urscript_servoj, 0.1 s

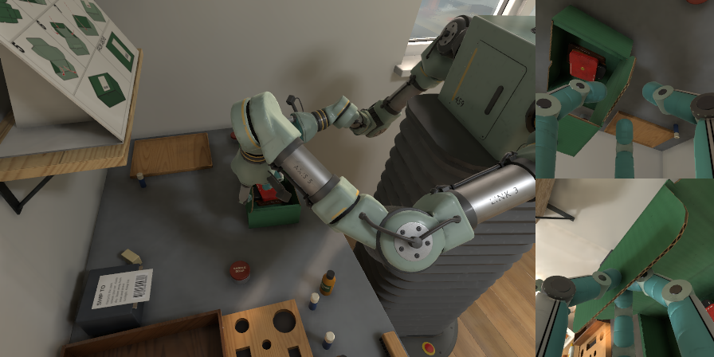R joints 16 22 -31 125 14 -61 -138, 566 -96 212, 93 32 -20, -17 -12 -98, 0, tips 0 -12 145, 5 2 145, -5 2 145. L joints 66 20 -42 77 117 -129 -24, 599 106 227, 5 -35 -93, 41 86 -30, 39, tips 0 28 147, 24 -14 146, -24 -14 147. Torso joints 446. Base. Camera 589 594 696, -3 -74 -67, -100 3 2
servoj([0.2858, 0.3762, -0.5358, 2.1781, 0.2473, -1.0704, -2.4056]) # right
rq_move(255) # right
set_thumb([0.000, -0.012, 0.145]) # right
set_index([0.005, 0.002, 0.145]) # right
set_middle([-0.005, 0.002, 0.145]) # right
servoj([1.1573, 0.3549, -0.7384, 1.3469, 2.0354, -2.2577, -0.4178]) # left
rq_move(184) # left
set_thumb([0.000, 0.028, 0.147]) # left
set_index([0.024, -0.014, 0.146]) # left
set_middle([-0.024, -0.014, 0.147]) # left
set_torso([0.446])
set_base([0.000, 0.000, 0.0000])

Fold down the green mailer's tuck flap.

servoj([0.2867, 0.3759, -0.5366, 2.1747, 0.2499, -1.0721, -2.4051]) # right
rq_move(250) # right
set_thumb([0.000, 0.001, 0.138]) # right
set_index([-0.011, -0.006, 0.133]) # right
set_middle([0.012, -0.007, 0.133]) # right
rq_move(183) # left
set_index([0.024, -0.014, 0.147]) # left
set_base([0.000, 0.000, -0.0002])
